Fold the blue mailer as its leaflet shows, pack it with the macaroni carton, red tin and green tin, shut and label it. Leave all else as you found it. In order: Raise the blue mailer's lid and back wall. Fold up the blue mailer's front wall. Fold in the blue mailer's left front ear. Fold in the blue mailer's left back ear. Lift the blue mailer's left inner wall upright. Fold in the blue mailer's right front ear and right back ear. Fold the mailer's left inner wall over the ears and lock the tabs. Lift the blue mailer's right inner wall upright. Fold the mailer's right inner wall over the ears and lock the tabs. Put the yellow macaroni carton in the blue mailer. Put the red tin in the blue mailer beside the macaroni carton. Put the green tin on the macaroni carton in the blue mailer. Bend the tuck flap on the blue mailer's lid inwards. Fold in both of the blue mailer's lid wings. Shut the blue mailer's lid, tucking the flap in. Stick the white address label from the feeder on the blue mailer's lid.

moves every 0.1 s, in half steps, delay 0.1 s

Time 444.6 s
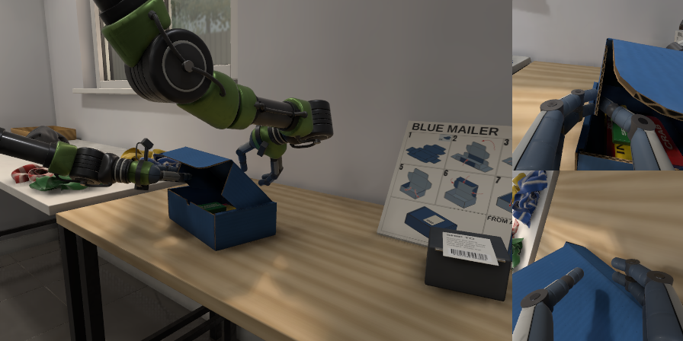C512 R497547475470578555587546482040t500471645i512528647m488528647e467488386 L451551482575520563565494424000t500506644i512493644m488492645e332500423

R468550507
R476532495
hold
R492506494
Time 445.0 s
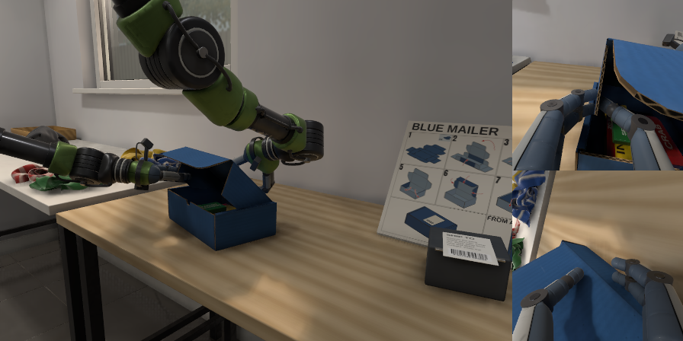C512 R492556479466576555584551482039t500471645i512528647m488528647e470483392 L451551482575520563565494424000t500506644i512493644m488492645e332500423

hold
hold
R498498498500500500500
Rt500499501
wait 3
R496500498t500493500i500505500m500505500 Lt500487493i500507497m500508497
R494504496t500492500 Lt500499500i500501500m500501500
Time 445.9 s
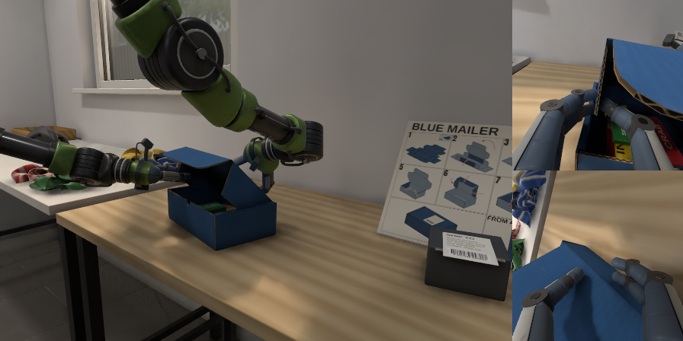C512 R492556479466576555584552481040t500471646i512528647m488528647e470484392 L451551482575520563565494424000t500506644i512493644m488492645e332500423

R492504494498500500500t500492500 Lt500501500i500499500m500499500
R492504494t500494500 Lt500502500i500497500m500498500
Rt500494500 Lt500503499i500496500m500497500
Lt500510500i500492500m500493500
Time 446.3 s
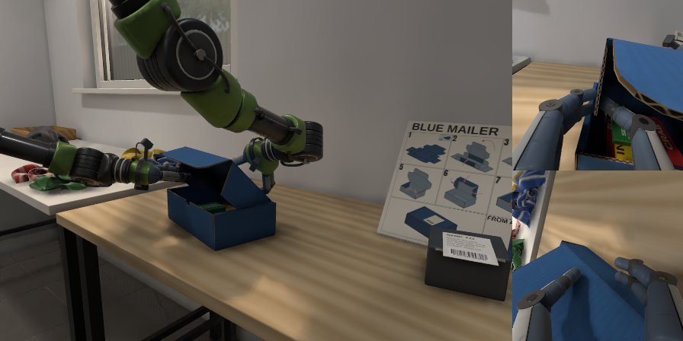C512 R492556479466576555583552481049t500467645i512532647m488532647e469484391 L451551482575520563565494424001t500508645i512491645m488490645e332500423

Lt500518501i500483502m500482501
Rt500499500 Lt500519501i500482501m500476500
Li500487502m500485501
Rt500502500 Lt500507500m500495500
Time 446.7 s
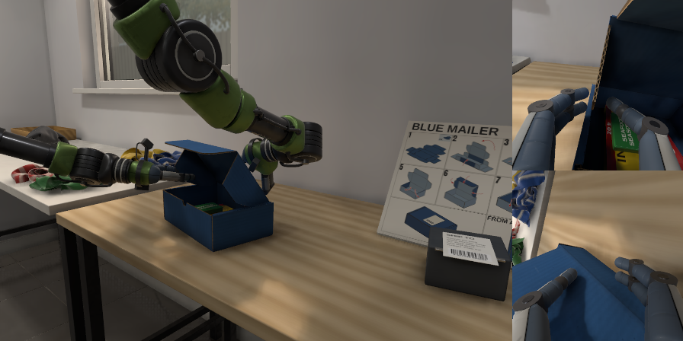C512 R491556478465576555583552481054t500461645i512533647m488533647e469484391 L452551482575520563565494424032t500524645i512476646m488474646e332500423

Rt500503500 Li500497500m500502500
Lm500502500
Rt500503500
Rt500503500
Rt500503500
hold
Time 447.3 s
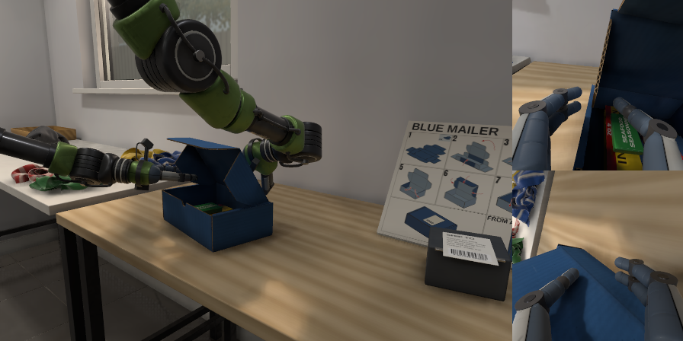C512 R491557478465576555583552481050t500465645i512533647m488533647e469484391 L452551482575520563565494424045t500531645i512469646m488469646e332500423

R498498498t500502500 L492498494
L479494483
L465490470
L458486464
Rt500499500 L454486462
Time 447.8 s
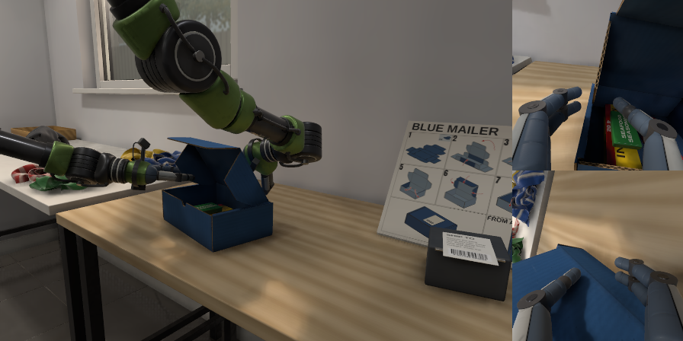C512 R491557478466576555584551481049t500467645i512533647m488533647e469484391 L449551480575520563565494424045t500531645i512469646m488469646e329499422

L454486462
L459486468504504502500
L471480479511510513500
Rt500498500 L478478491519514521500
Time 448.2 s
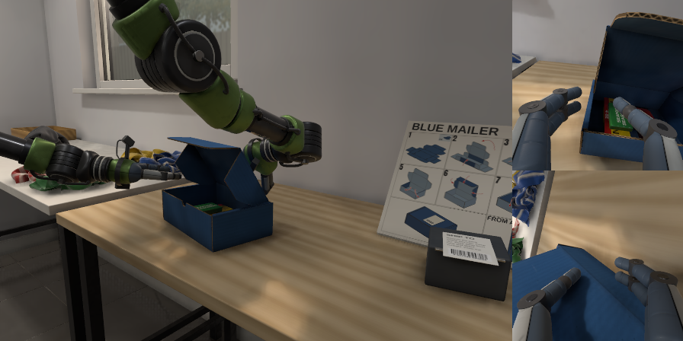C512 R491557478466576555584551481048t500467645i512533647m488533647e469484391 L443549475575520563565494424045t500531645i512469646m488469646e321495420

L484476497525518529500
L484476499525518531500
L484476499525518531500
L484476499525518531500
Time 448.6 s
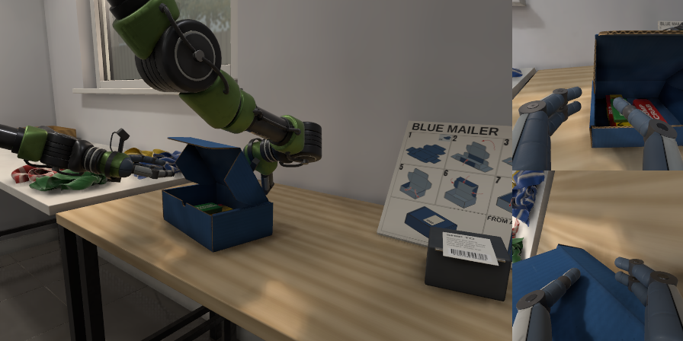C512 R491557478466576555584551481049t500466645i512533647m488533647e469484391 L439545473578524558557512419045t500531645i512469646m488469646e320492413

L486476499527518531500
L486478501527518531500
L484478501527518531500
L484476501527520531500
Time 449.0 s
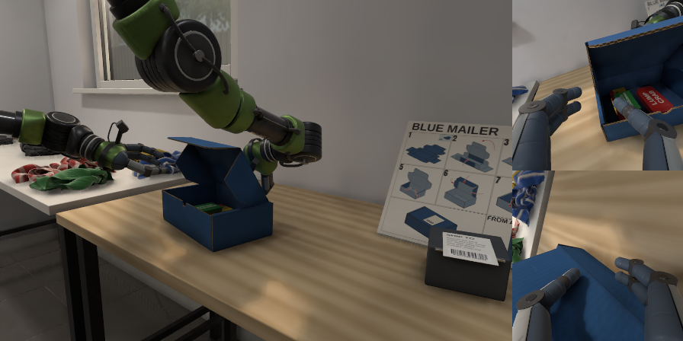C512 R491557478466576555584551481050t500466645i512533647m488533647e469484391 L437541473579530554544533417045t500531645i512469646m488469646e320490408

L486476499525520531500
L486474499525518531500
L486476499525518531500
L486474499527518531500
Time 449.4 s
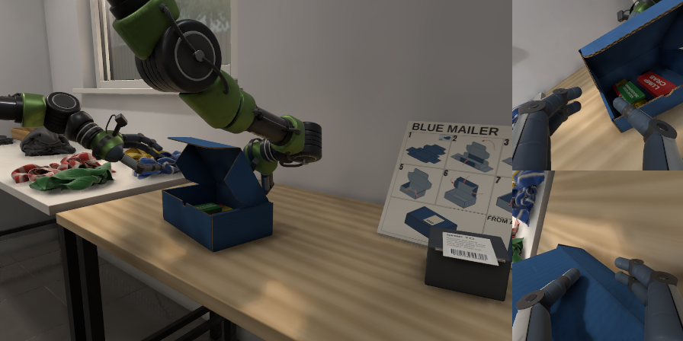C512 R491557478466576555584552481050t500466645i512533647m488533647e469484391 L434538473579536550527552419045t500531645i512469646m488469646e320490406

L486476499527518531500
L488478499523516527500
Rt500498501
hold
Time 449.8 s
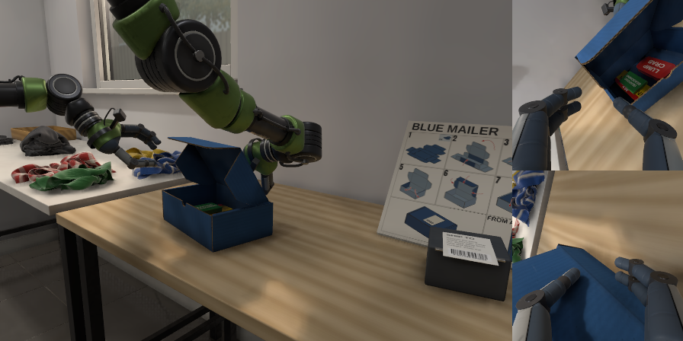C512 R491557478466576555584551481050t500466645i512533647m488533647e469484391 L433534473577542548511565425045t500531645i512469646m488469646e319490408

hold
Rt500499500 L498498498
R496500498
L498496498502500500500
R496500498500502500500 L506478492512504507500
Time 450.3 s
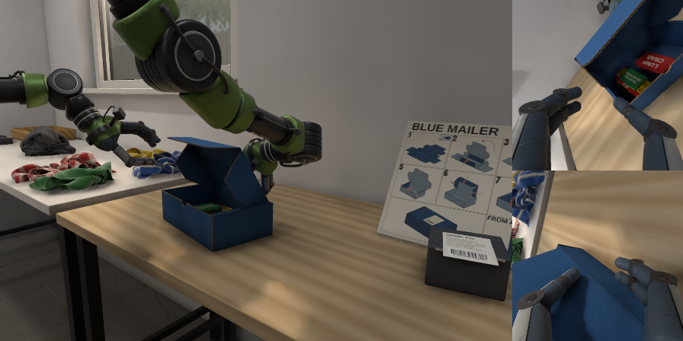C512 R491557478466576555584552481050t500465646i512533647m488533647e469484391 L432533473576544547505568427045t500531645i512469646m488469646e319490408

R494498500498504502500 L515456485525508513500
R492498500498506504500 L521436479537510518500
R492498500496506506500t500500499 L523426477541512518500
R492498500496506506500 L523424477543512518500
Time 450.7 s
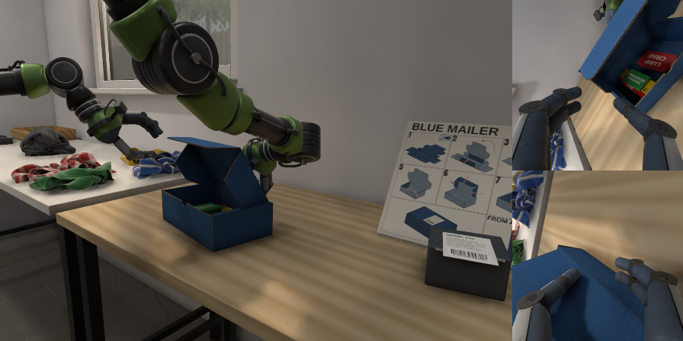C512 R491556478466576555583552479050t500465646i512533647m488533647e468485390 L434528471575544549498576435045t500531645i512469646m488469646e315491416

R494498500496506506500 L525424475541512520500
R494498500496506506500t500499500 L539430474541512522500
R494498500498506506500 L557438471537512524500
R494498500498506506500t500499501 L579456470529510523500
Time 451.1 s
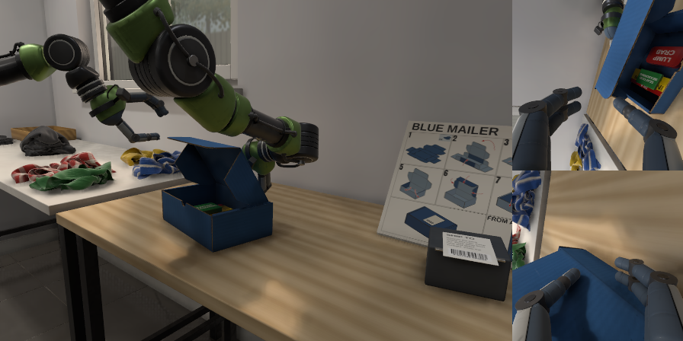C512 R490556479465577554579555474049t500466645i512533647m488533647e467486390 L439514467574540554483589458045t500531645i512469646m488469646e316494431

R494498500498506506500 L597476470517508525500
R494498500496506506500 L607492471509506524500
R494498498496506506500 L609498471505506522500
R494498498 L579500478503504516500
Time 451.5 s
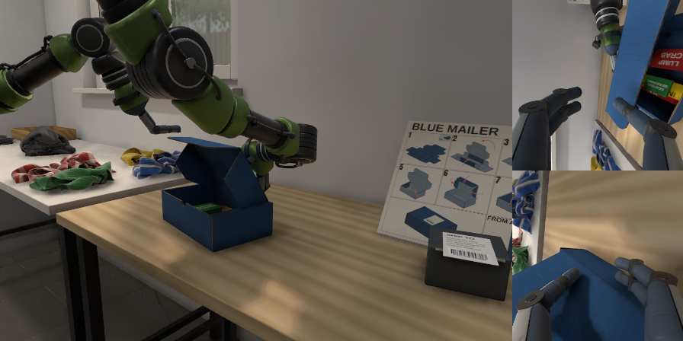C512 R489556479464576554577557471050t500465646i512533647m488533647e466487389 L453510463572543555470590469045t500531645i512469646m488469646e338503439

Rt500501500 L543498486
R496498498500502500500 L512498495
hold
hold
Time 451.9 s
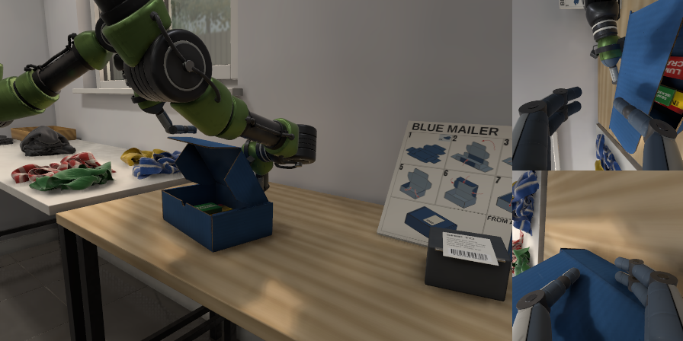C512 R489556479464576554575558468050t500466646i512533647m488533647e465488388 L463510461569547555463588470045t500531645i512469646m488469646e353505439

hold
hold
hold
L498502498
